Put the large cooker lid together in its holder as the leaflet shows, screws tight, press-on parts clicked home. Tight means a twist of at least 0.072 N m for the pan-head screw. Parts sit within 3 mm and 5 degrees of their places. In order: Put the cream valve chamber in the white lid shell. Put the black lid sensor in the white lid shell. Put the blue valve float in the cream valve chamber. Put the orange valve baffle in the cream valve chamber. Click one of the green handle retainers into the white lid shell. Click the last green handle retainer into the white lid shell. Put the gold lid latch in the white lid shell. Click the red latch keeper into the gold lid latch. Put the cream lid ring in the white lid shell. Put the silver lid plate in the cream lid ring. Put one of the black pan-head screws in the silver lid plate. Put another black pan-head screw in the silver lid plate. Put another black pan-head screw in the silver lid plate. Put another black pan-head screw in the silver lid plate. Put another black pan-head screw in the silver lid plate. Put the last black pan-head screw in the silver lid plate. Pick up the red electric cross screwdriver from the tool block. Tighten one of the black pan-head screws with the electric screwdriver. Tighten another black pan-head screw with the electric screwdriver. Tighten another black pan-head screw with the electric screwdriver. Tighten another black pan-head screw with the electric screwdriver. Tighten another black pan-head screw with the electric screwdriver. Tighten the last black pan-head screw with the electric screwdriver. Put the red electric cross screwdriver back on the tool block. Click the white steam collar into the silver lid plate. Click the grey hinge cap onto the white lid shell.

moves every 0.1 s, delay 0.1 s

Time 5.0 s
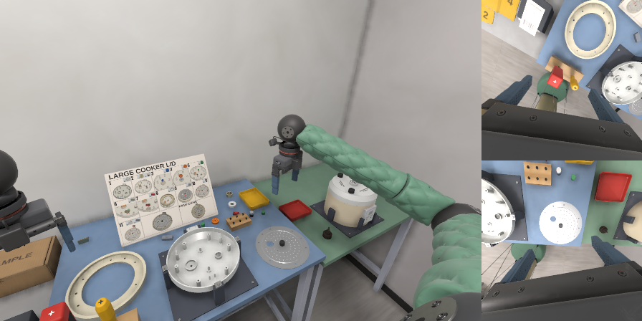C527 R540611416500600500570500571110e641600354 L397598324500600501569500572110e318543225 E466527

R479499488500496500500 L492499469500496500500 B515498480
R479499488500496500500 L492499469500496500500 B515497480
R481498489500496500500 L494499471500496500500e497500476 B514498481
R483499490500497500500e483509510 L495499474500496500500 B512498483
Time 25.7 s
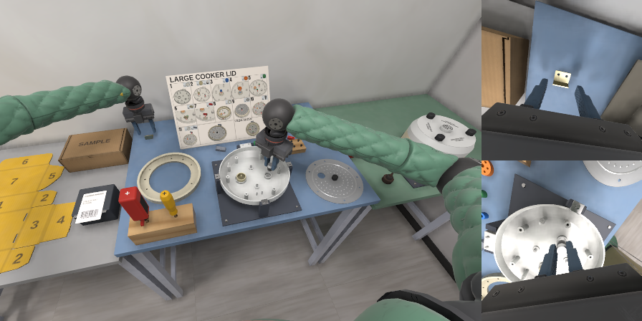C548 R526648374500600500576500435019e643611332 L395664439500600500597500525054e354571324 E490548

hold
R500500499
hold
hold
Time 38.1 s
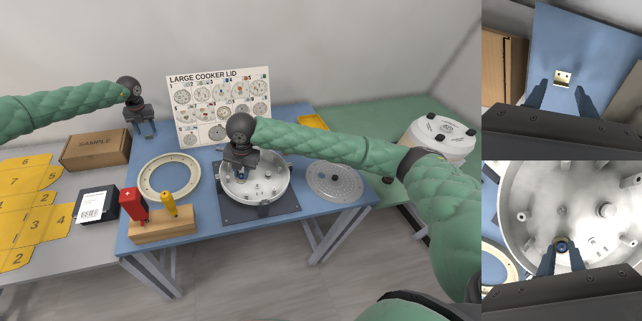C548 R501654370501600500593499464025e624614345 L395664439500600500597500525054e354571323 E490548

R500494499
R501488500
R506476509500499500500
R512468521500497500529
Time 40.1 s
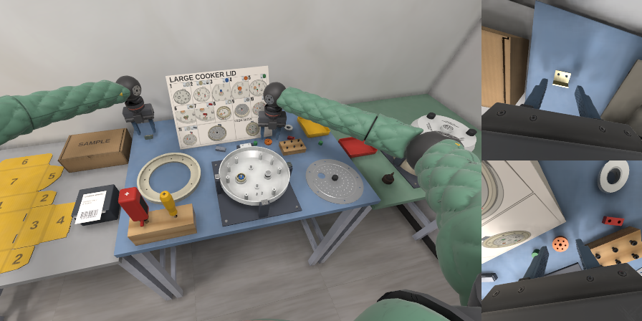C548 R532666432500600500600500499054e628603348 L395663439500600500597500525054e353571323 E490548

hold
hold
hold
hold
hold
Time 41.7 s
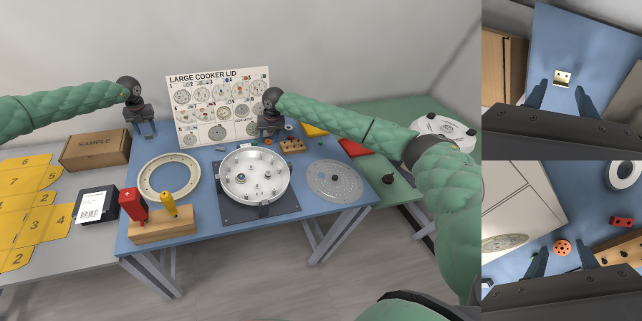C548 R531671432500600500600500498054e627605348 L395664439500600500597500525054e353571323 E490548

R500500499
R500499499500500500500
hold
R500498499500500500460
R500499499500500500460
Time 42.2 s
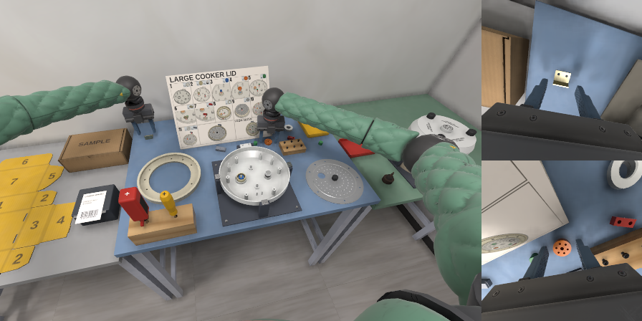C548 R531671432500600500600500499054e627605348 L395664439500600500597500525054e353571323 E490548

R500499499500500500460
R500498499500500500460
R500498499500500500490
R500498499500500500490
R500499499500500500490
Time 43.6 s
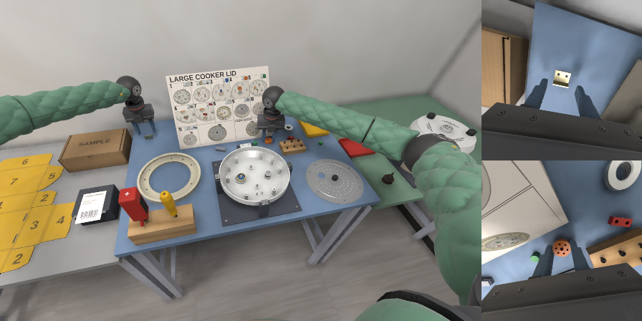C548 R531668432500600500600500499032e627604348 L395664439500600500597500525054e353571323 E490548

R486452470500506500500
R481457461500508500500
R477464453500511500500
R475471450499512500500
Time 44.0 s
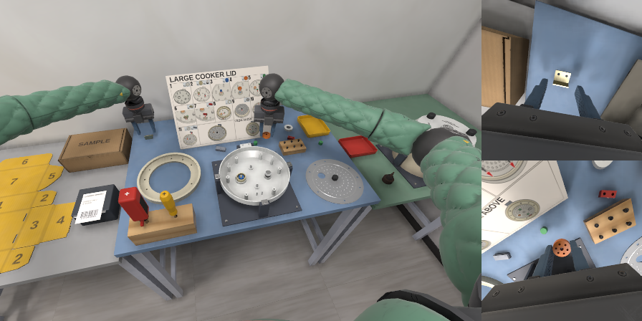C548 R526651421500600501600500491032e630600348 L395663439500600500597500525054e353571323 E490548

R474478447499513500500
R473482445499513500500e490507503
R472488445499512500500e488509504
R472493445500511500500
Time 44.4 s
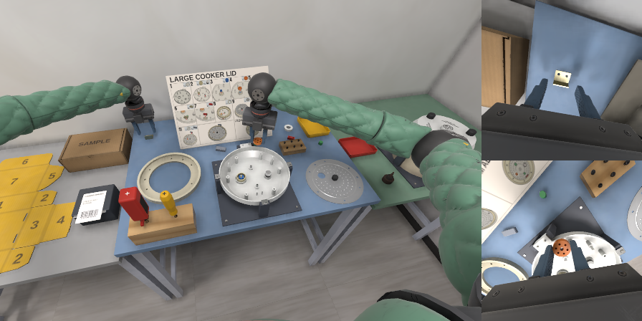C548 R515641399500600500596500472032e630601348 L395664439500600500597500525054e354571323 E490548

R473502445500511500500
R475509449499509500500
R481520460499506500500
R488525475500504500500
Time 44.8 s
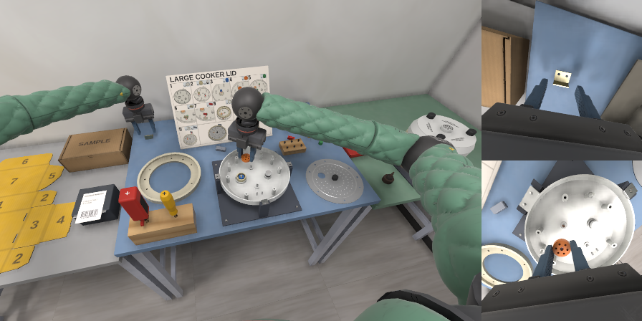C548 R504641377500600500591500458032e625608348 L395663439500600500597500525054e354571323 E490548

R495521488
R499512495
R501505499
hold
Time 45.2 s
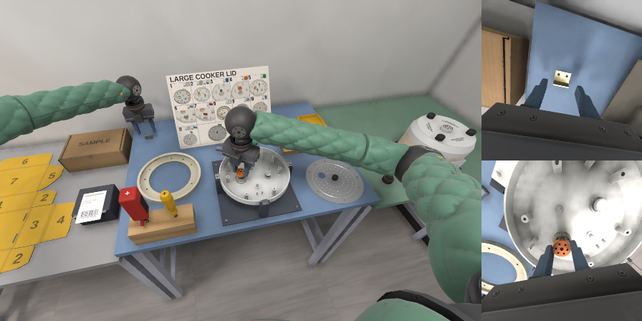C548 R501650370501600500589500455032e623613346 L395663439500600500597500525054e354571323 E490548

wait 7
R501499499
hold
hold
hold
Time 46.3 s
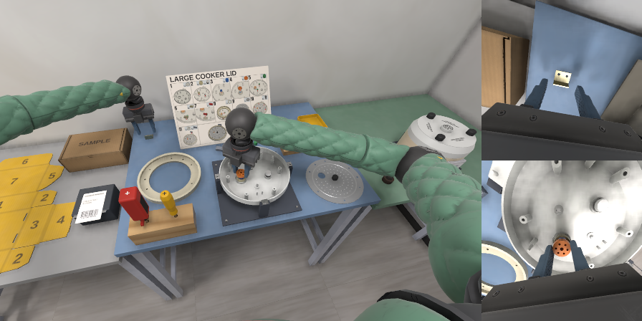C548 R501651371500600500589500455032e623614345 L395663439500600500597500525054e354571323 E490548

hold
R501499499
R501500499
R501502499
R501503499
R501504499
R500503499
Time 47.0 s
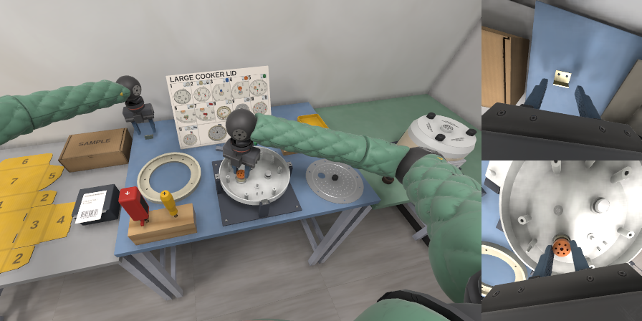C548 R501652371500600500589500455032e623614345 L395663439500600500597500525054e354571323 E490548

R500503499
R501503499
R501504499
R501499499
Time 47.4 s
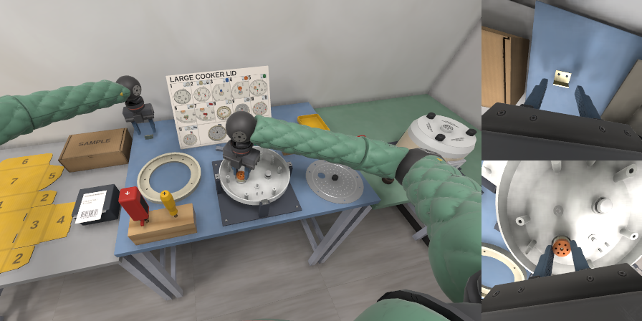C548 R501654371500600500589500455032e624615345 L395663439500600500597500525054e354571323 E490548

hold
hold
hold
hold
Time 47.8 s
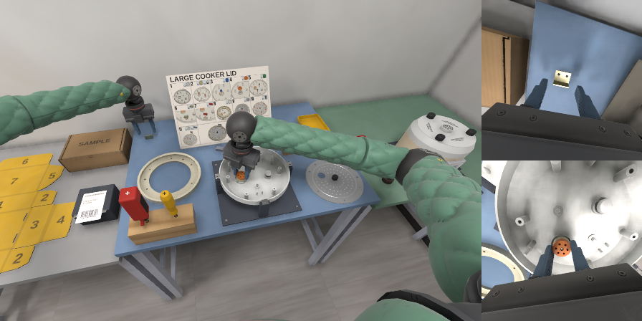C548 R501654371500600500589500455032e624615344 L395663439500600500597500525054e354571323 E490548

hold
R500499499500500500510
R500499498500500500509
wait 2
R501498499
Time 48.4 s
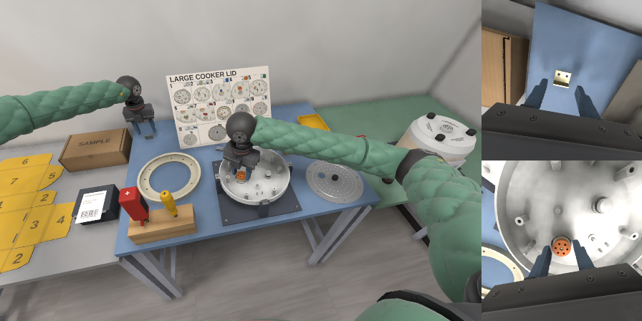C548 R501654370500600500589500455041e623615344 L395663439500600500597500525054e354571323 E490548

R501493500
R500485500
R502475509500499500500
R506465522500496500497
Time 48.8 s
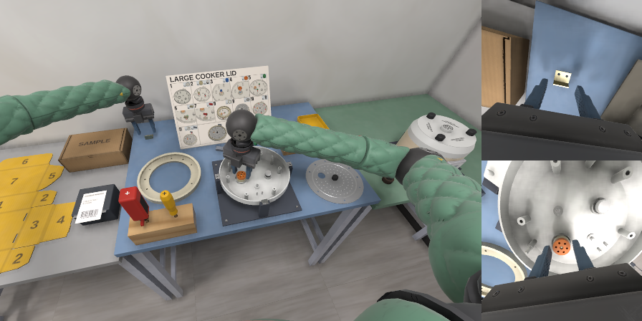C548 R501651371500600500589500455041e623614345 L395663439500600500597500525054e354571323 E490548

R511468539500493500500
R515478554500489500500
R517493561500485500500e498481511
R518503564500483500500e496484510
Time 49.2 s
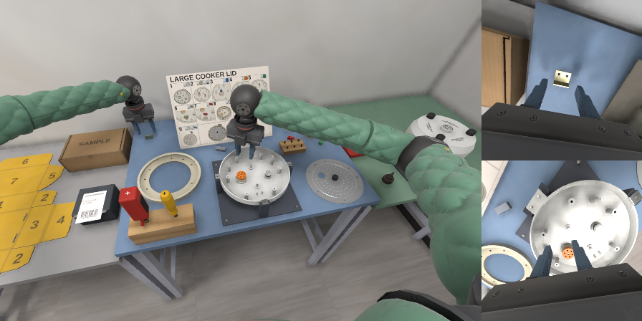C548 R505640386500600500593499464038e624606349 L395663439500600500597500525054e354571323 E490548

R518513562501483500500e493489509
R517521559501483500500
R517529556501484500500
R515536549501486500500
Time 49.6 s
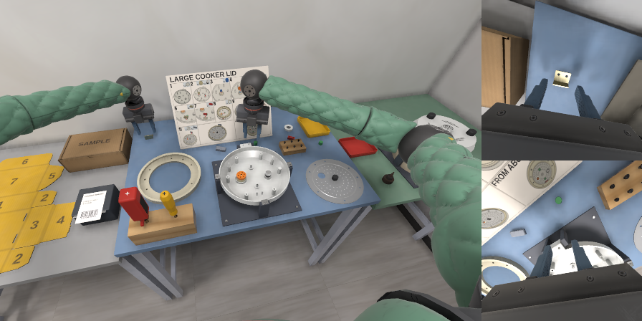C548 R512645413500600499599499488038e623601352 L395663439500600500597500525054e354571323 E490548

R512539536501489500500
R508539522501493500500
R504529509501497500500
R501516501
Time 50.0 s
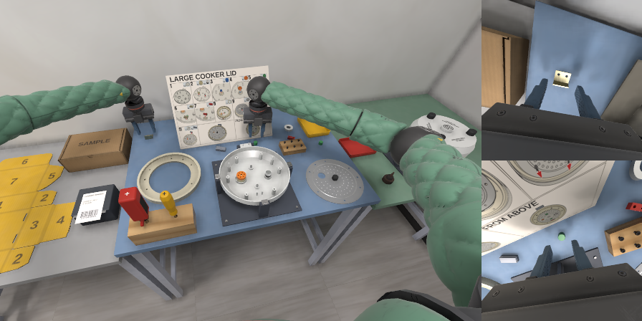C548 R517661429500600499600500505038e619604353 L395663439500600500597500525054e354571323 E490548

R499506498
hold
hold
hold
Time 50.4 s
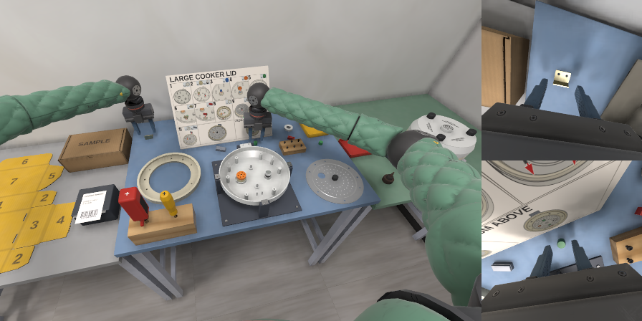C548 R517665430500600500600500505038e618605352 L395663439500600500597500525054e353571323 E490548

hold
hold
R501504498
R500510498
R500512498e492504502
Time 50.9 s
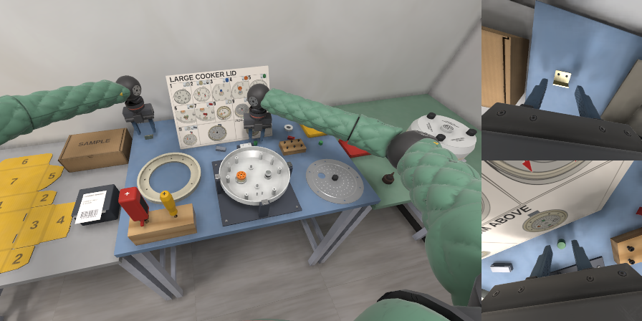C548 R518667430500600500600500505038e618606352 L396663439500600500597500525054e354571323 E490548

R500508499
R501504499
R500503499
hold
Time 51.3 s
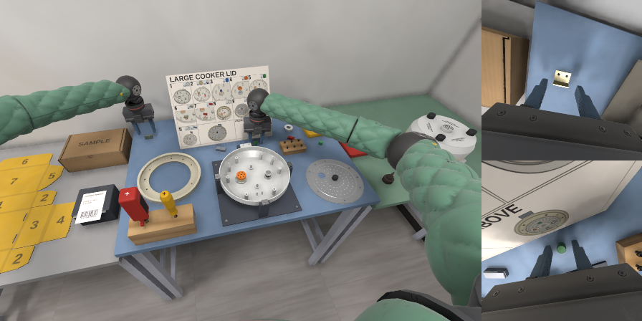C548 R517671429500600500600500505038e618607352 L395663439500600500597500525054e354571323 E490548

hold
R500498498500500500462
hold
hold
hold
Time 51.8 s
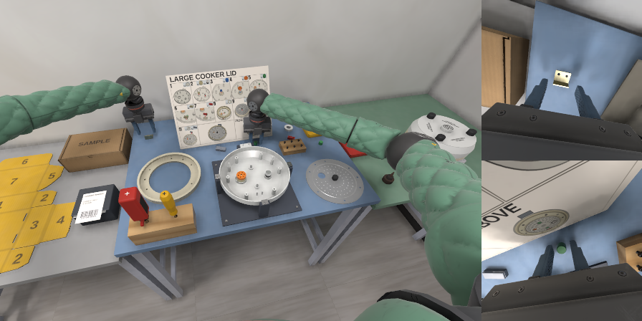C548 R517671429500600500600500505021e618607352 L395663439500600500597500525054e353571323 E490548

hold
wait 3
R500493499
R500484498
R499466491
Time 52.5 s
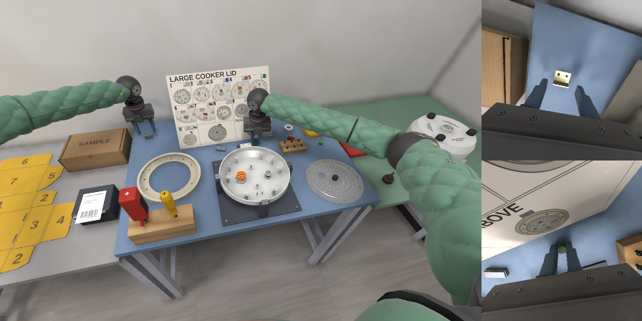C548 R517669429500600500600500505017e618607352 L395663439500600500597500525054e353571323 E490548

R497451481
R495445469
R493450458e509487501
R492460447e510492498
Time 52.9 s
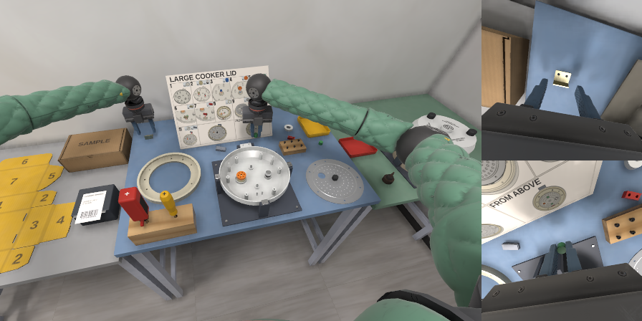C548 R516650420500600501600500505017e622602352 L395663439500600500597500525054e353571323 E490548

R491473440e509499495
R491491436e507506493
R492506437
R494521450
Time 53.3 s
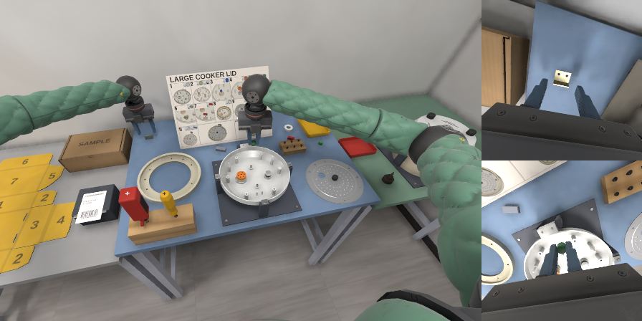C548 R512642395500600501600500505017e628599350 L395663439500600500597500525054e354571323 E490548

R496528468
R498525483
R500514495
R500505499
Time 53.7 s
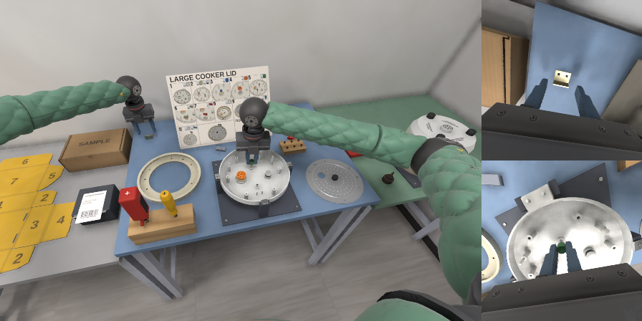C548 R511652384500600500600500505017e630606345 L395663439500600500597500525054e354571323 E490548

hold
hold
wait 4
R500499499
hold
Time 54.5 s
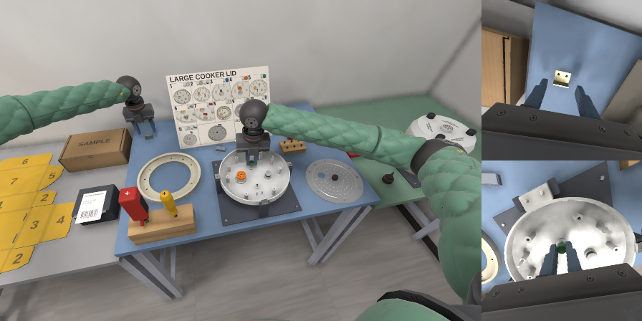C548 R511653384500600500600500505017e630606345 L395663439500600500597500525054e354571323 E490548

R499501498
R499503498
R500504499
R501503499
R500503499
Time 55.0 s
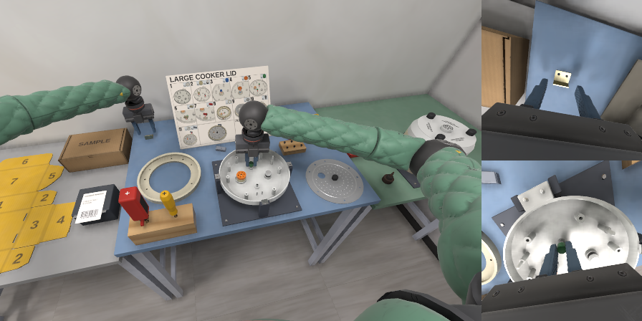C548 R510654384500600500600500505017e630607345 L395663439500600500597500525054e354571323 E490548

R500504499
R500504499
R500504499
R500504499
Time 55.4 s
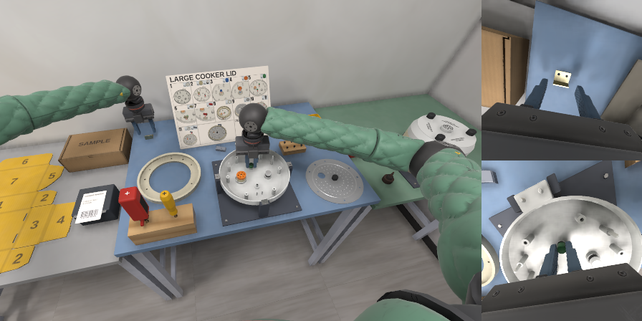C548 R510656384500600500600500505017e630608344 L395663439500600500597500525054e354571323 E490548

R500504499
R500499499
hold
R500499499
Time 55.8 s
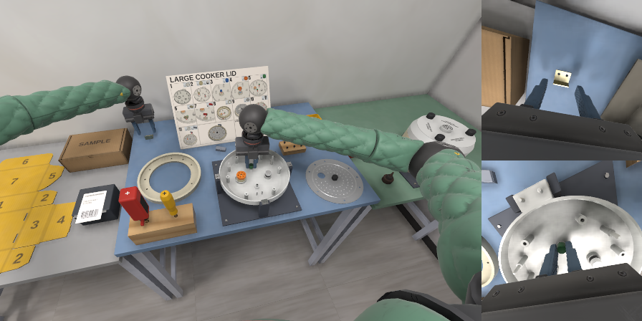C548 R510657384500600500600500505017e630608345 L395663439500600500597500525054e354571324 E490548

hold
hold
hold
R501500498
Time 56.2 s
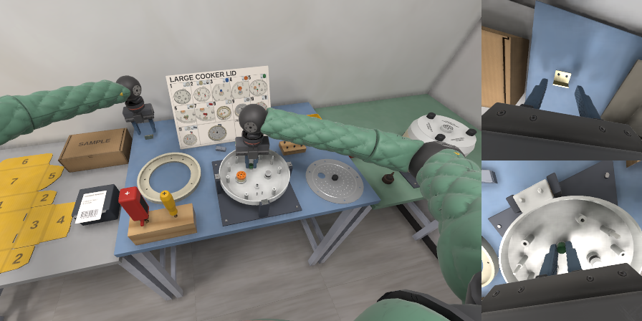C548 R510657384500600500600500505017e630608344 L395663439500600500597500525054e354571323 E490548

R501503499
R500506499
R500508499
R500509499
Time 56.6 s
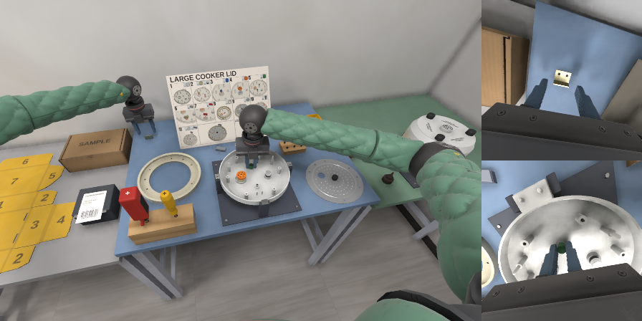C548 R510657384500600500600500505017e630608344 L395663439500600500597500525054e354571324 E490548

R500510499
hold
R501511499
hold
hold
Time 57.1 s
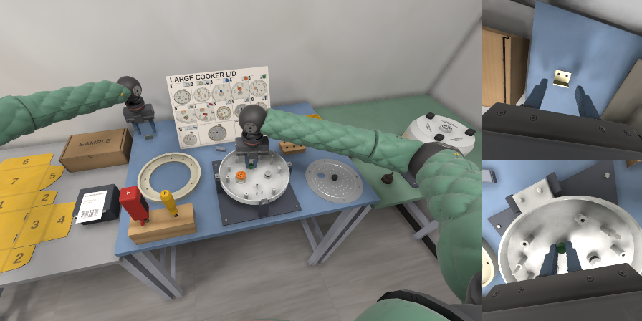C548 R510657385500600500600500505017e630609345 L395664440500600500597500525054e354572325 E490548

R500501499500500500500
R500502499500500500510
R500503498500500500508
hold
hold
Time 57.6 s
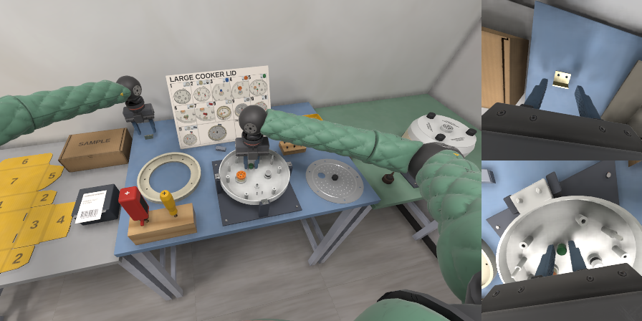C548 R510658384501600500600499505027e630609344 L395664439500600500597500525054e354571323 E490548

R501495498
R500486499
R502476501
R511467507500499500500
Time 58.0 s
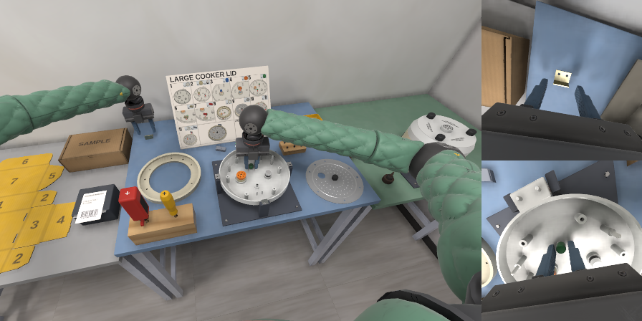C548 R510656384500600500600500505025e630608344 L395663439500600500597500525054e353571323 E490548

R525465514500498500513
R540471522500496500500
R552479528500494500500e530477488
R558489532500494500500e531478485
